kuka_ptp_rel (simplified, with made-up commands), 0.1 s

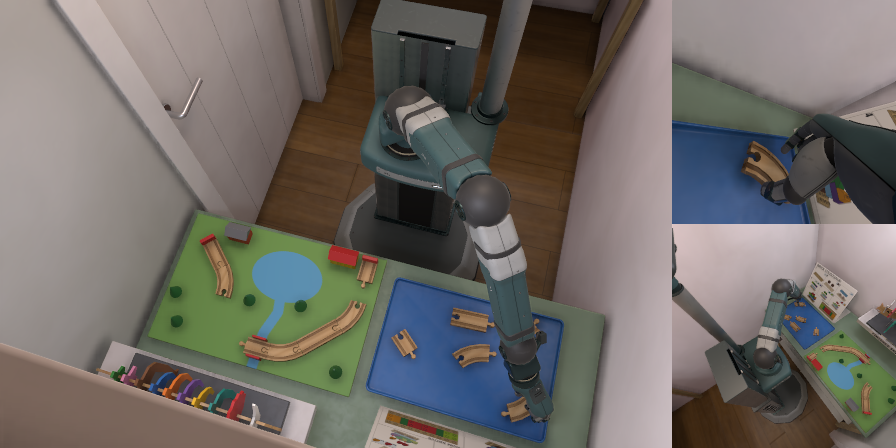R joints -40 61 83 -1 -11, 565 429 820, 8 -9 -99, 66 75 -1, 31, tips 16 15 124, 15 79 125, 6 43 74. Torso joints 682. Base. Camera 798 168 2308, -34 -20 -92, -30 95 -9

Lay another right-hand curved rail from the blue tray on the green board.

PTP_REL {A1 -0.01, A2 0.57, A3 -0.26, A4 -0.31, A5 0.00}
GRIP(31.5)
